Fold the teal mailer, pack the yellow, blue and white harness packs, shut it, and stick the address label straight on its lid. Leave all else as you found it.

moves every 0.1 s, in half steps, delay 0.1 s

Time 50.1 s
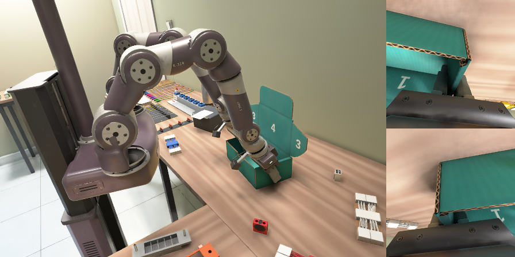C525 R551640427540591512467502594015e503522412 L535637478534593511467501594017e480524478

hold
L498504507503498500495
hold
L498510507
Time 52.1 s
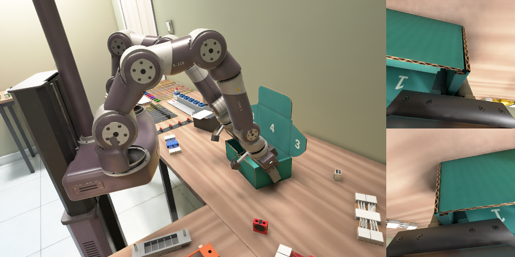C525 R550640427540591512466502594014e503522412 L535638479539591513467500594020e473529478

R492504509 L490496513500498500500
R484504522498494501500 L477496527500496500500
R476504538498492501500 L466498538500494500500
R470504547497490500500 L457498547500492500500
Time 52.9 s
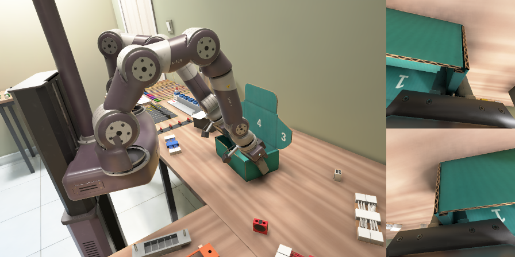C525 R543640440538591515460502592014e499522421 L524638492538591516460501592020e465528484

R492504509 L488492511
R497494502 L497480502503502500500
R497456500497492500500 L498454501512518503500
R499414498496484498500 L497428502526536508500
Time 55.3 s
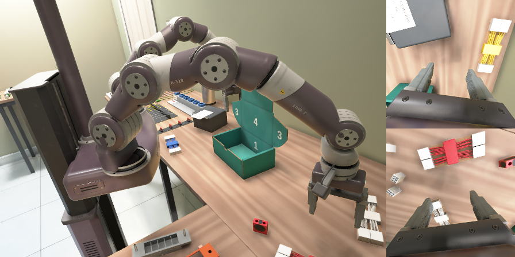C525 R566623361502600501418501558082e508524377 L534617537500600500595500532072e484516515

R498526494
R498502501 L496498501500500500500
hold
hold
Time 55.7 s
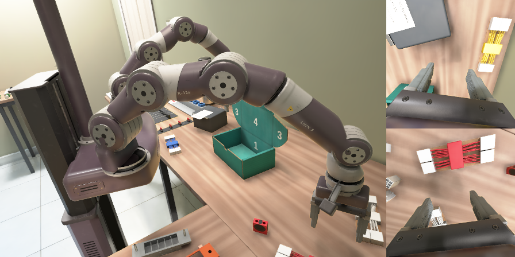C525 R566629360500600501417500555082e511532375 L534617537500600500595500531072e484516515

hold
R497498500
R496496498 L496498501
R496496498
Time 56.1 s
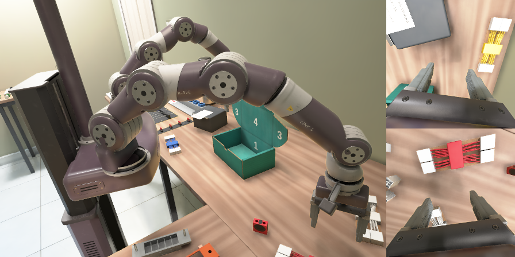C525 R566629360500600500417500555082e511532375 L534617537500600500595500532072e484516515

hold
hold
hold
R497498500 B505501502
B517502506
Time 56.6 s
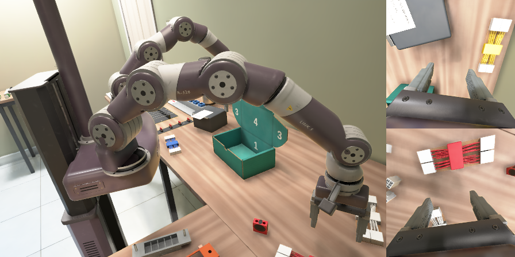C525 R566628360500600500417500555082e511532375 L534617537500600500595500532072e484516515

B531504511
B542505516
L509506506 B548506518
B547506518
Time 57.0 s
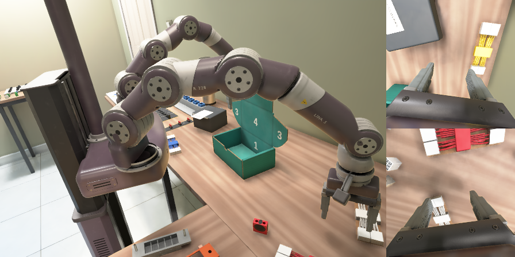C525 R578628367500600501415500553082e523532381 L541617544500600500594500534072e492517521

B540506515
B529504511
B515502505
hold
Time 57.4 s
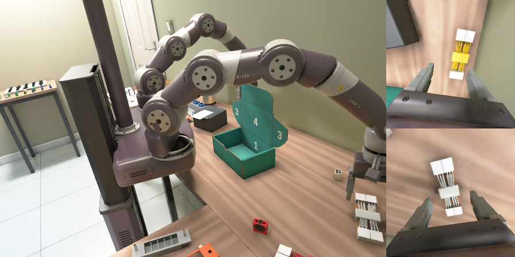C525 R599629381500600500413500549082e541531392 L554618556499600500592501538072e505516530

hold
hold
hold
hold
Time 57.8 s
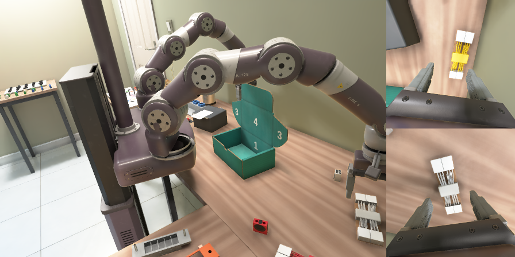C525 R598628381500600500413500549082e542531392 L553617556500600500592500539072e505516530

hold
hold
hold
L512540503502490496500
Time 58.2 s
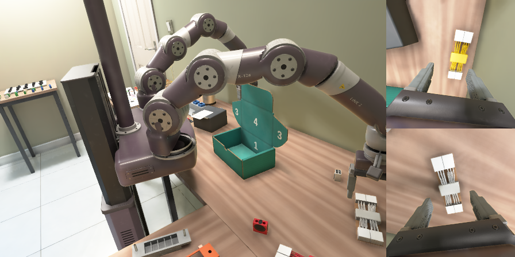C525 R599629381500600500413500549082e543531392 L554617556500600500592500539072e506516530

R497506500 L529582509504482492500
R500542497500496500500 L528604511502486493500
R498574491500492500500 L520596510
R496570491 L509574506
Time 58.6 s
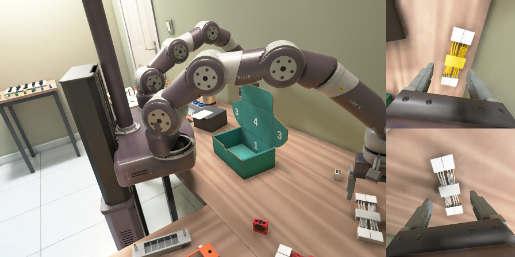C525 R599632381500600500412500548082e543534392 L558631557503600501589497546072e510527532

R496546495499498498500 L503548500
R496520498 L497524500
R497506500
L500498503502500499500
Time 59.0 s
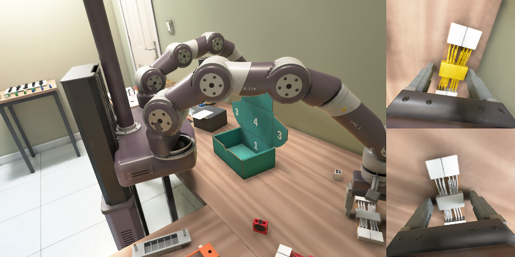C525 R599643380500600500411500546082e545542391 L559643558503600501588497546072e513536534

R498498501500500500460 L498498501502500499464
R498498501500500500460
R498498501500500500460
R497496500500500500486
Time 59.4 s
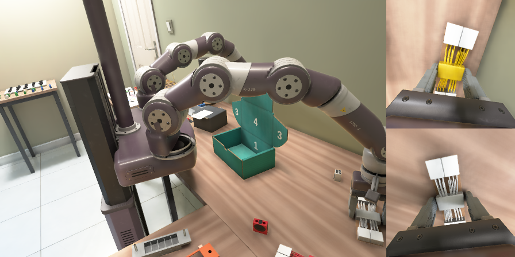C525 R599643380500600500411500546050e546542391 L559643558504600502588496546042e513536534

hold
hold
R498492501500500500497 L497490500
R498458501 L485454494
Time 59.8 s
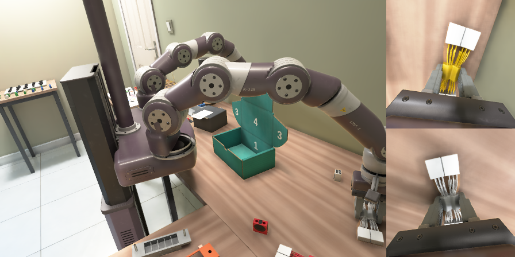C525 R599643380500600500411500546037e545542391 L559643558504600502588496546036e513536534

R497426500 L473422487
R494440499 L477438490
hold
R498498501500498500500
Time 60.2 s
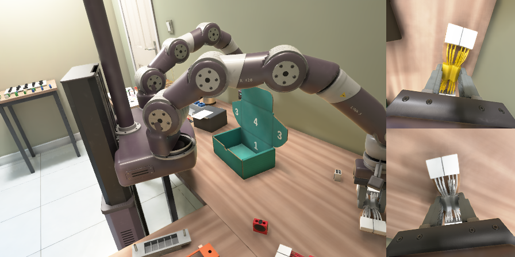C525 R599633379500600500411500546035e543534391 L556632556504600502588495546036e510525532

L501500502
R500498500500500500500
R497496500
hold
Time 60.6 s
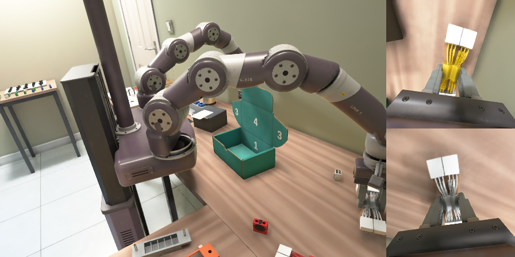C525 R599633380500600500411500545035e544535391 L556632556504600502588496546036e510526532

hold
hold
hold
hold
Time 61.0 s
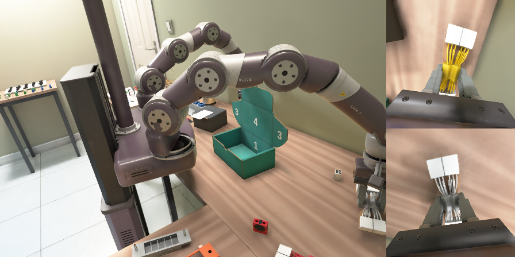C525 R599633380500600500411500545035e544535391 L556632556504600502588496546036e510526532

hold
R498456501500486500500 L481458492
R495420504500474500500 L461420481498502501500
R474412515500466500500 L439418478
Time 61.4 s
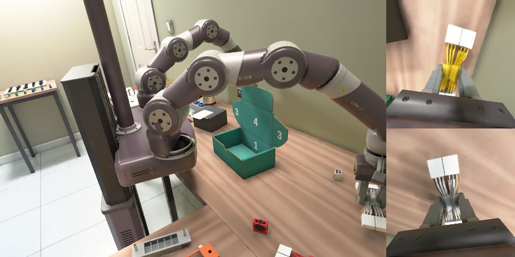C525 R600628380500600500408500539035e543533391 L554627555504600502589496546036e508523531

R447434529500466500500 L420442480
R429462543500466500500 L404468482
R418486551500464500500 L393488480500502503500
R415498553498464501500 L389498478
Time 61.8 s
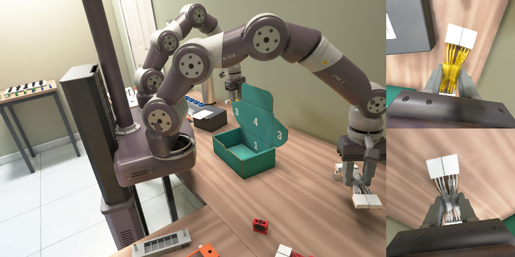C525 R588616386501600500401501516035e535518395 L537616551504600502589496546036e498507528

R412498553500466503500 L389500475
R412498553501466502500 L392500466
R411500551501464502500 L399498451498502501500
R411500551501464502500 L422498426
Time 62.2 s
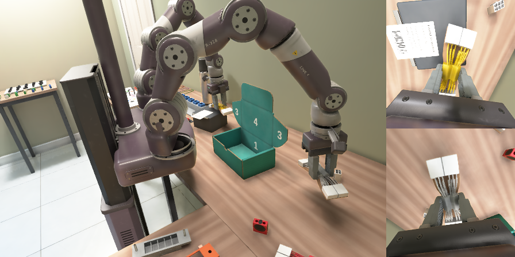C525 R571616397501600500400501490035e525508401 L515617545503600502589496545036e487499525

R412500553501464502500 L448500407498502504500
R414500552501466502500 L463500393
R420500547501468502500 L469498388
R447500529500478500500 L469498388498502501500
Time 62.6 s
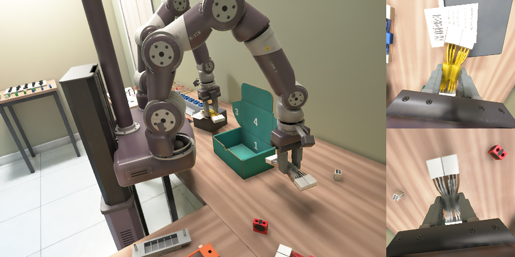C525 R553616407500600500406500466035e515501406 L505616526502600502590498544036e482494516

R477498512 L469498388
L471500387
Re503500498 L476500388497502502500e483500433
L500500393
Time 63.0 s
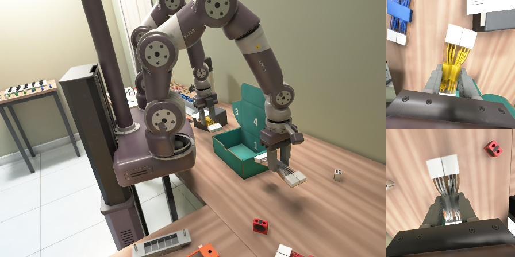C525 R548616410501600500409500459035e511499409 L499616503501600502590498543036e480492502

L529500399496502501500
L558498410496502501500
L575500419
R500500500 L584500422497502500500
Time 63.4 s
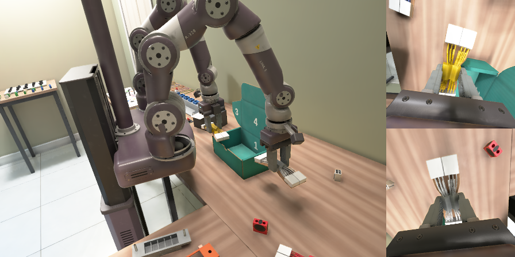C525 R548616410500600500409500459035e511499409 L507616484500600501591499542036e482493490

L584500425497502500500
L577510430
L566520441497502500500
L540516463
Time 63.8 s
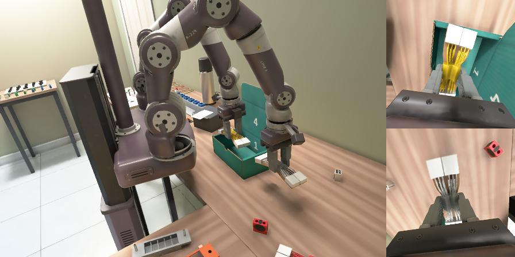C525 R548616410500600500409500459035e512499408 L524618469500600501591500541036e491499482

L515506486
hold
hold
hold
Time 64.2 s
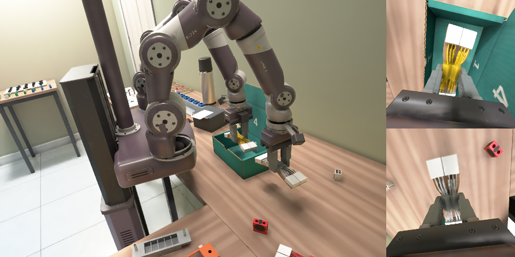C525 R548616410500600500409500459035e512499408 L528620466500600500592500540036e494503479

hold
Re510496500 L501536502e530522490
L502574503
L502592503
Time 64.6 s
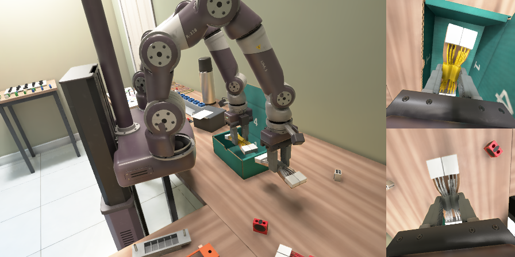C525 R548616410500600500409500459035e512499408 L528625466500600500592500540036e497504478

L502588503
L500564503
L497538502500500500522
L497516502
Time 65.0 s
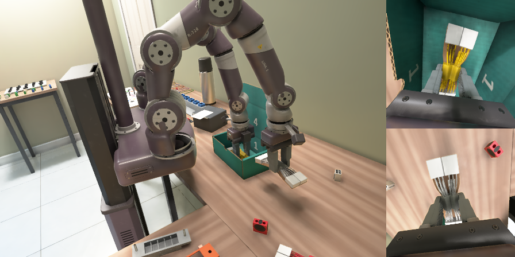C525 R549616410500600500409500459035e513499408 L529641466500600500592500540038e506517475

hold
hold
L498492501499500498500
L498456501499506496500
L498414501498514494500
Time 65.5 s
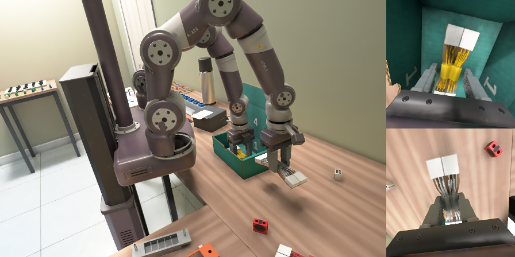C525 R548616410500600500409500459035e513499408 L529642466500600500592500540058e507519475

L495392504497518492500
L491396512498518491523
L477424540500518493500
L460454570500518493500
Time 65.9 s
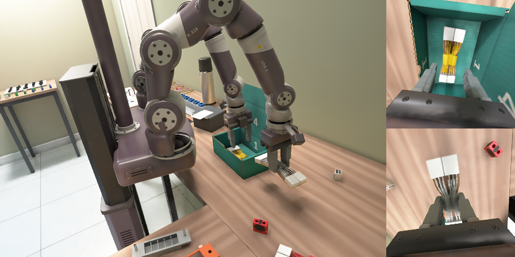C525 R548616410500600500409500459035e513499408 L529622467506600498595495530063e496503479

L448480588500518493500
L445492593500518493500
L443498595501516494500
L442500596502516496500
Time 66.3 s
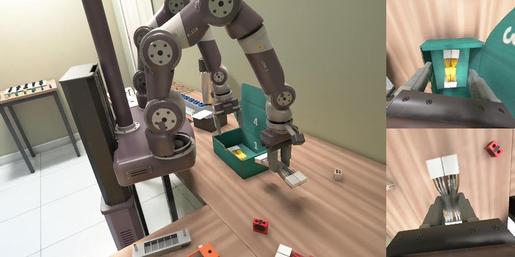C525 R548616410500600500409500459035e513499408 L520616483511599496598490517081e487495490

L438502598504518499500
L437502599508518504500
L438502598510514510500
L438502598510510513500
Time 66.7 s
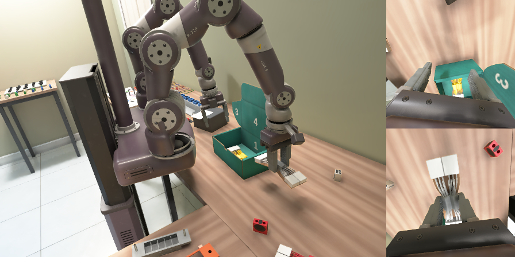C525 R548616410500600500409500459035e513499408 L509616502512599496599489505081e476495502

L438504598508502514500
L436504595505494514500
L438512591503486510500
L447518579503484508500
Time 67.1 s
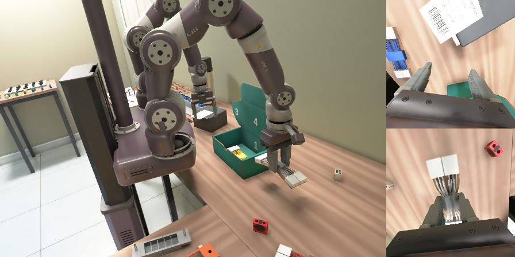C525 R548616410500600500409500459035e513499408 L497616522503600499600497502081e473494512

L466514548
L484506519502496503500
hold
hold
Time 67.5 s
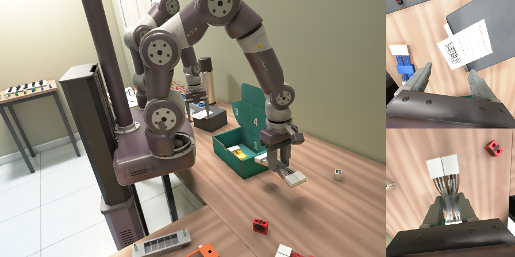C525 R548616410500600500409500459035e513499408 L490619533500600500600500510081e472496519

hold
hold
B499499501
B492495506
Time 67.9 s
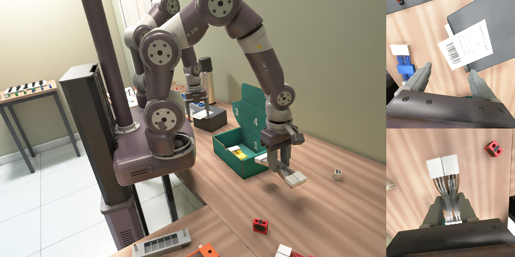C525 R548616410500600500409500459035e513499408 L490619533500600500600500510081e473496519

B480487516
B468478526
B459472534
B454469537
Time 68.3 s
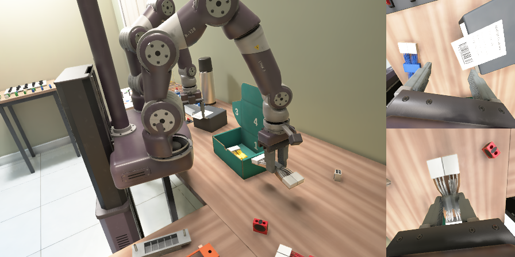C525 R545616409500600499410500456035e508498404 L481620529499600500599501514081e464496513

B456470535
B464475529
B475483520
B489493509
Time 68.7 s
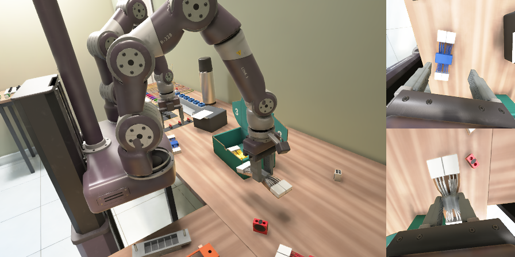C525 R533616400501600500415501447035e499499394 L458619513500600500597500524081e444496498

hold
hold
hold
hold
